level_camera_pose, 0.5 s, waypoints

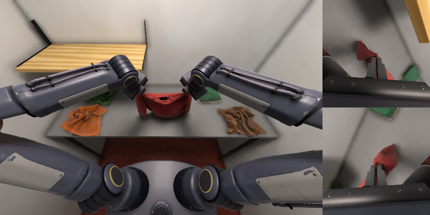R 131 378 392, -1 86 51, 59 42 -69, 4. L -107 377 394, 2 86 51, 60 -42 68, 2. Base. Head 0 52. Camera 1468, 0 79 61, 100 0 0
R533595348499586551559542431004 L473594348502586551560458568002 B500500500 E500500

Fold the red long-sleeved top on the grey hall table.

R534582348499581559554550432007 L473582348502581559555450567000 E501499
